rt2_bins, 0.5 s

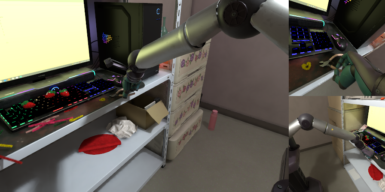R 205 749 0, -13 18 -97, 76 65 1, 0, tips 18 37 106, 19 53 108, 6 45 62, -10 43 56, -22 42 51. Camera -321 243 374, 71 54 -45, 61 -79 2

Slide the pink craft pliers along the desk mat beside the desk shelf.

0 128 128 128 128 128 128 255 126 118 133 126 137 135 128 128 128 128 128 128 128 128 128
